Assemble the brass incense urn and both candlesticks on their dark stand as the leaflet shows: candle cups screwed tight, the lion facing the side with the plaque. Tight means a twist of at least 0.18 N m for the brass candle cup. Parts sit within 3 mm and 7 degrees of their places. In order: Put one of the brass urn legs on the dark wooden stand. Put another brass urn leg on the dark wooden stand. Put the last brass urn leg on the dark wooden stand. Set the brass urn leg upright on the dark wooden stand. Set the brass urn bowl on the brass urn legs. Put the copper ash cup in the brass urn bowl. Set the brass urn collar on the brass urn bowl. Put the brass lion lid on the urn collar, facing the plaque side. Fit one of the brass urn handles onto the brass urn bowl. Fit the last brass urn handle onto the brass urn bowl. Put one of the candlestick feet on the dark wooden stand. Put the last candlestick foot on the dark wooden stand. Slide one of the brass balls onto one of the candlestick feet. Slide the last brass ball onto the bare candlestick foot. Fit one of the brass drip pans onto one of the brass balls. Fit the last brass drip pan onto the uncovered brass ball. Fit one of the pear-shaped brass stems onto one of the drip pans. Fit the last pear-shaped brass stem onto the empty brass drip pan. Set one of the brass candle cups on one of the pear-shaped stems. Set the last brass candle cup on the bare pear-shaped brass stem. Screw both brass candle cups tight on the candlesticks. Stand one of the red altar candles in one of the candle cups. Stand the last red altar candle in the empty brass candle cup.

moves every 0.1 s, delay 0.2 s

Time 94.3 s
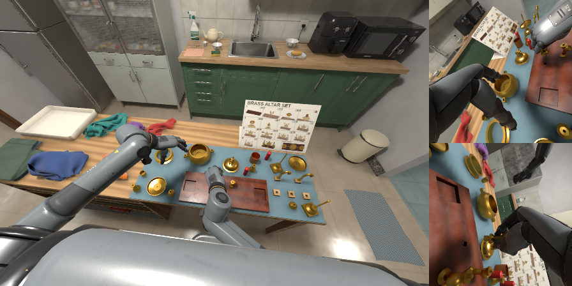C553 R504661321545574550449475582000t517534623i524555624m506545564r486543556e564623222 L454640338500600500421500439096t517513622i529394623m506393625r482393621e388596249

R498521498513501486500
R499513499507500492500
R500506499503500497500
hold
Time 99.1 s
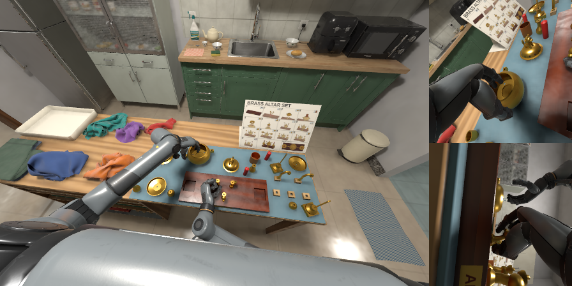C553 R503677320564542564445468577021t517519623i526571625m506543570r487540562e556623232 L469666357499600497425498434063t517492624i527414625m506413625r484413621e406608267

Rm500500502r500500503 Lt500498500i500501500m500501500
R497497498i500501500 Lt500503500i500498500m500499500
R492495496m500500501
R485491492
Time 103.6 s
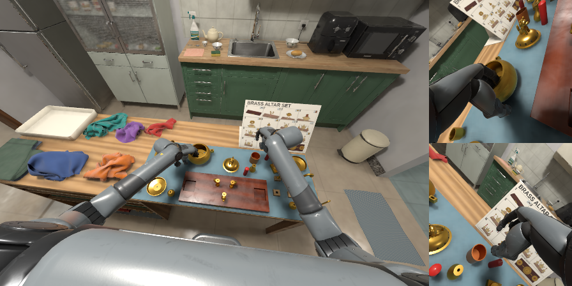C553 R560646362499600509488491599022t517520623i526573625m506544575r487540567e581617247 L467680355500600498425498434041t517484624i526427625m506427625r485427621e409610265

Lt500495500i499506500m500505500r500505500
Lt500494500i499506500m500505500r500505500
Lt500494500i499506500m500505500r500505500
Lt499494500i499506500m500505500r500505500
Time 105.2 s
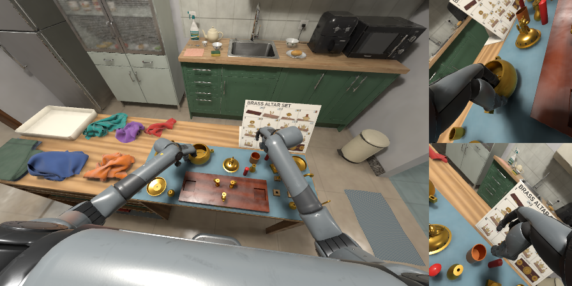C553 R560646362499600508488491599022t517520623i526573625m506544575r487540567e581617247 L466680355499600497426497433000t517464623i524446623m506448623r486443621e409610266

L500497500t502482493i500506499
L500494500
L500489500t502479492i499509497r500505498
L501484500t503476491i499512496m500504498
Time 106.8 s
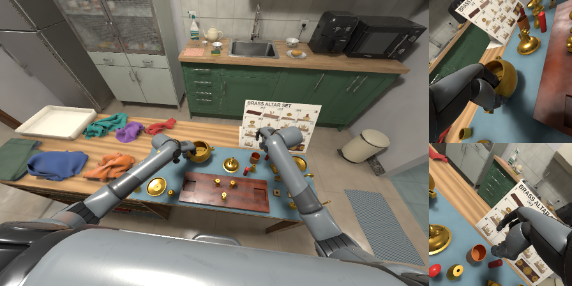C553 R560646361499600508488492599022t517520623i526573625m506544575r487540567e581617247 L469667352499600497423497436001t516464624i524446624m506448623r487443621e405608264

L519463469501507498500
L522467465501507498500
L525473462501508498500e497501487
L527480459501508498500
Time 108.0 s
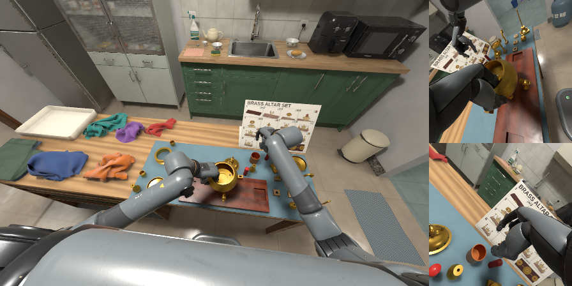C553 R560645362499600508488491599022t517520623i526573625m506544575r487540567e581617247 L498651306499600497408498461000t516464623i524446623m506448623r487443621e403610249

hold
hold
hold
hold
hold
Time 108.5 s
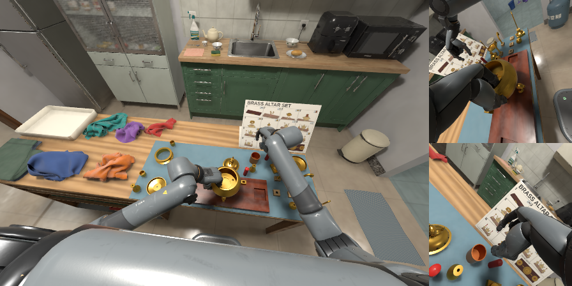C553 R560646362499600508488492599022t517520623i526573625m506544575r487540567e581617247 L499652305500600497408498462000t516464623i524446623m506448623r487443621e404611248

L500498499
L500499499
L501501499500500498500
L501501499
L501501499
L500501499501500499500
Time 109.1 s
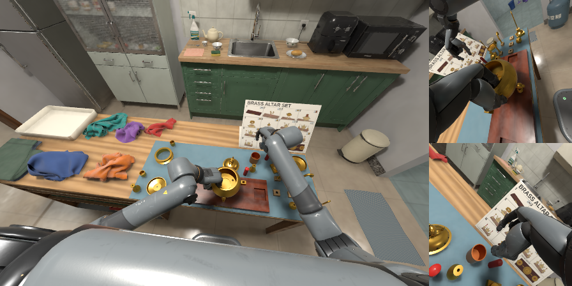C553 R560646361499600508488492599022t517520623i526573625m506544575r487540567e581617247 L499653305500600496408498462000t516464623i524446623m506448623r487443621e404611248

L500502499
L500501500
L501501499
L501501499
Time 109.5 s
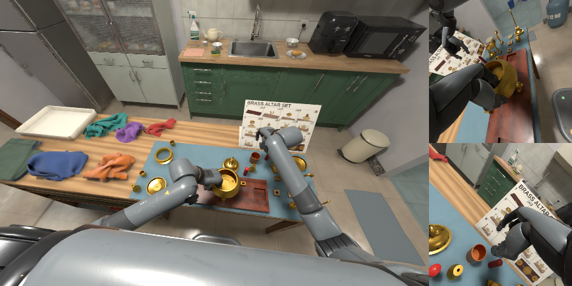C553 R560646362499600508488492599022t517520623i526573625m506544575r487540567e581617247 L499655305499600495408497462000t516464623i524446623m506448623r487443621e404611248

L500500499
hold
hold
L500498500
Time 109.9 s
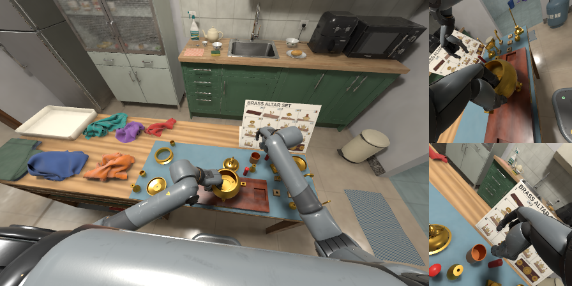C553 R560646362499600508488491599022t517520623i526573625m506544575r487540567e581617247 L499656305499600496408498462000t516464623i524446623m506448623r487443621e405611247

Rt500496501i500505502m500500505
Rt500487501i501516502m500506522 Li499509497r500505498
Rt500478501i502522501m500529543
Rt500475499i503526497m500552542
Rt500479497m500551525
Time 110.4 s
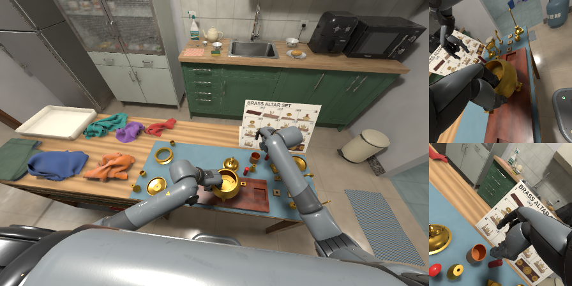C553 R560646362499600508488491599045t517508625i527588627m506550600r487540567e581617247 L499656305499600496408498462000t516464623i524445624m506448623r487443621e405611248

Rm500535507
Rm500518500
hold
L500497500501500498500
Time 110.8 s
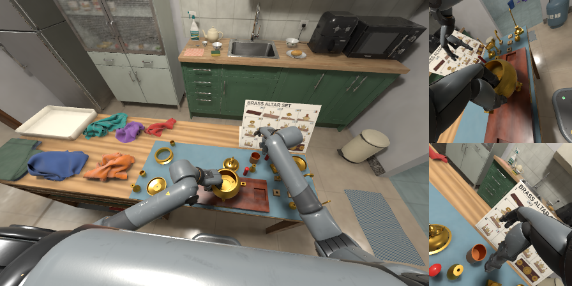C553 R560646362499600508488491599096t517487622i529606624m506604625r487540567e581617247 L499656305499600496408498462001t516464623i524445624m506448623r487443621e404611248

Rm500501500
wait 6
R500501499t500501500m500499500 Lt504475490
R500507499t500506502i499495501m500494500 L500500500500500500500t502488496i500505499m500503499r500502499
R500515499t500511502i499489501m500488500 L500501500t499500500i500499500m500499500r500499500
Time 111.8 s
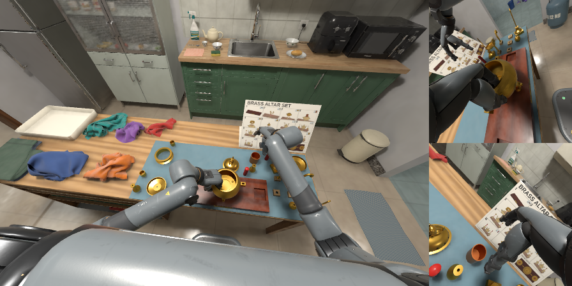C553 R560646361499600508488491599096t517487622i529606624m506607625r487540567e581617247 L499656305499600496408498462001t517464623i524445624m506448623r487443621e404611247

R500526500500499500500t500515502i499488501m500488500 Lt500501500
R501535500t500513500i499489500m500488500 L499501499500500499500t500501500i500499500m500498500r500498500
R501537499t500502500i500499500m500499500 Lt500501500i500498500m500498500r500498500
R500532499t500509500i500495500m500495500r500500498 Lt500502500i500497500m500496500r500497500
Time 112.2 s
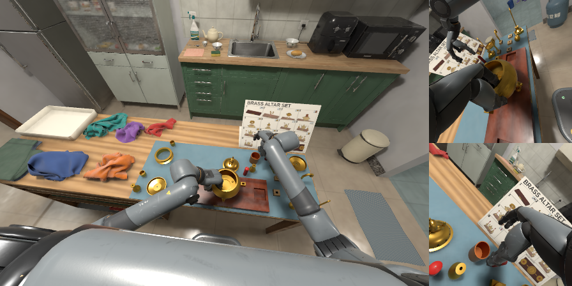C553 R560656362499600508487492599074t517502624i528592625m506593625r487540567e579618246 L499656305499600495408497462005t516466624i524443624m506447623r486441621e405611248

R499521499t500502500i500497500r500500501 Lt500508500i501490500m500489501r500495500
R500511499t500509500m500495500r500500499 Lt500514499i501486499m500488500r499487500
R500505500t500498500m500499500r500500501 Lt500516500i502482500m500486501r499483500
Rt500504500i500497500m500497500r500500499 Lt500517500i502482501m500485501r498481500
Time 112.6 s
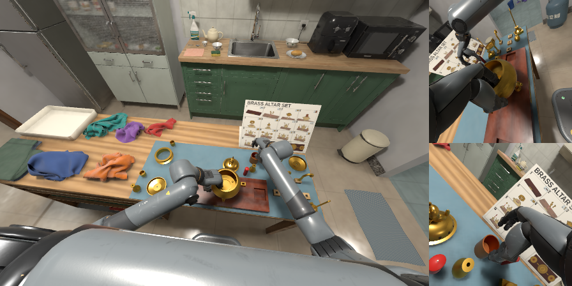C553 R560667361499600508487492599065t517507624i527588625m506589625r487540566e578618245 L499657305499600495408498462022t516474624i525433624m506437624r486435621e405611248

R500500500t500496500i500500499m500500499r500500501 Lt500514500i501486501m500482501r499485500
Ri500501500m500501500 Lm500485500
Rm500501500 Lm500491500
Lr500499500
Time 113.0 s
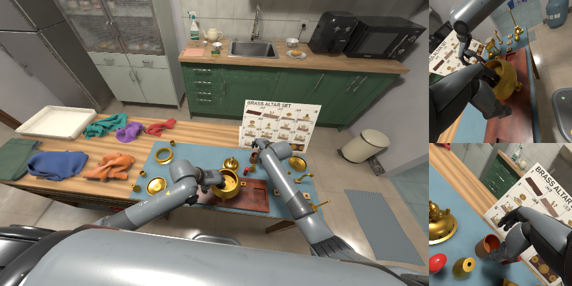C553 R560667361499600508487491599065t517507624i527587624m506588624r487540567e578618245 L499657305499600495408498462059t516491624i527415625m506417625r484414621e404611248

hold
L501499500
L502495501
L503490501
L505482502
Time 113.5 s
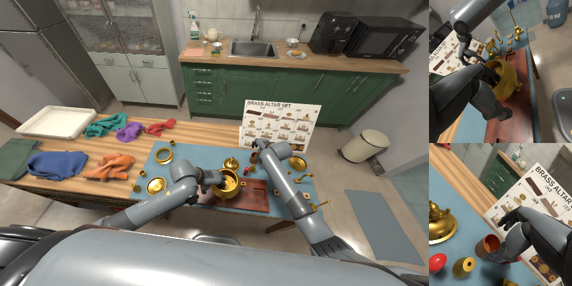C553 R560667361499600508487491599067t517505624i527588625m506588625r487540567e578618245 L499655305499600495408498462063t516493623i527414625m506414625r484413621e405611248

L506475503
L505470507
L500469513500500501500
L489474522499500502500
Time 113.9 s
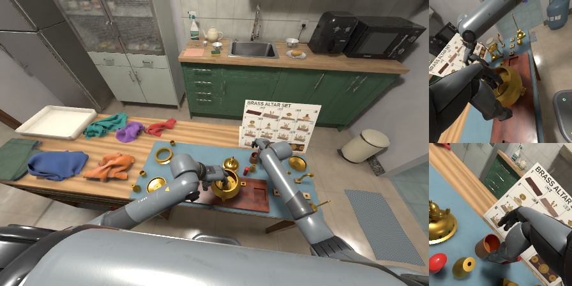C553 R560667361499600508487491599067t517505624i527588625m506588625r487540567e578618245 L501646307499600496408498462063t516493623i527414625m506414625r484413621e406611253

L477483530499500502500
L466494536499500502500
L460502538500500502500e487487509
L458507539500500502500e488488507
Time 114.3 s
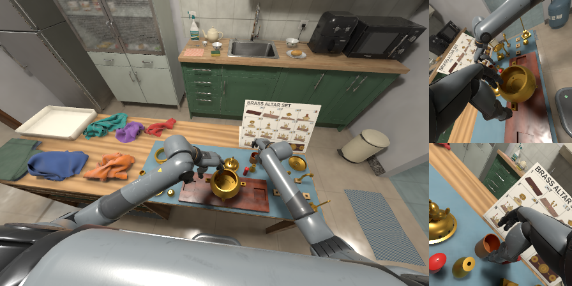C553 R560667361499600508487491599067t517505624i527588625m506588625r487540567e578618245 L490639321496600495408494462063t516493623i527414625m506414625r484413621e403607261

L458510538500500503500e489488508
L458511537500500503500
L458511538500500502500
L458510538500500502500
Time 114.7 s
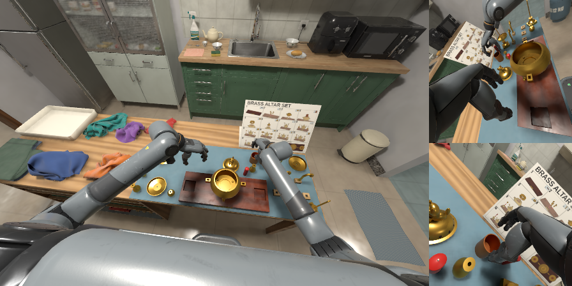C553 R560667361499600509487491599067t517505624i527588625m506588625r487540567e578618245 L471643338492600494408490463063t516493623i527414625m506414625r484413621e398602264

L458510537500500503500
L458511537500500503500
L459511537500500503500
L460510537
